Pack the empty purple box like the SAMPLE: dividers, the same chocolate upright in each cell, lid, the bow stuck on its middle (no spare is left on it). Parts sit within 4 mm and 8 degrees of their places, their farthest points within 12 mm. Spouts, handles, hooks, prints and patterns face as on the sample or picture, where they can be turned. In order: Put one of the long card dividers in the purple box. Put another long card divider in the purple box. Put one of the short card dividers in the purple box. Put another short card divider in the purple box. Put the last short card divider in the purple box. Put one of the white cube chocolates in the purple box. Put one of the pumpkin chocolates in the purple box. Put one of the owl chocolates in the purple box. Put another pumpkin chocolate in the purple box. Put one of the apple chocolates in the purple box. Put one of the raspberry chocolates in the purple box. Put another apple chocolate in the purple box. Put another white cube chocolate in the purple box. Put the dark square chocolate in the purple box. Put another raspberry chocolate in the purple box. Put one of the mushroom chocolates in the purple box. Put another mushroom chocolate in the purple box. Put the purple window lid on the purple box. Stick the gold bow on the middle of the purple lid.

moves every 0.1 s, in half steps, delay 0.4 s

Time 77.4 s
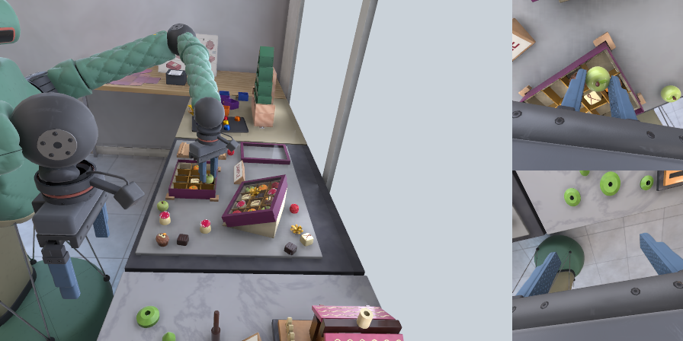C530 R446598336500600500506500400110e332554282 L475636461500600500433500425031e432552577

L499510503500498500500
L499520503500496500500
L499528503
L500528500
L498520501
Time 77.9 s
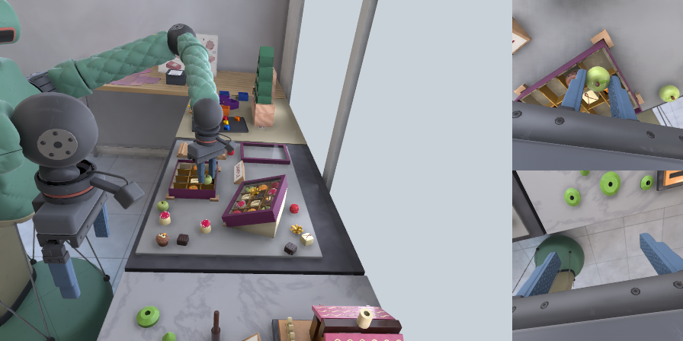C530 R446598336500600500506500400110e332554282 L475637461500600500434500425031e432552577

L498508501499500498503
hold
hold
hold
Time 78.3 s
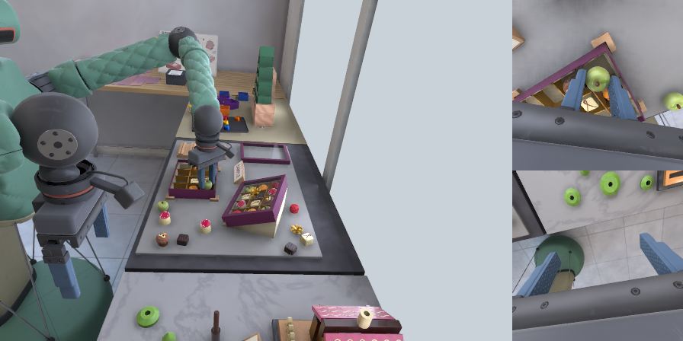C530 R446598336500600500506500400110e332554282 L475642461500600500435500424031e434555576

hold
hold
L495494504
L494490505
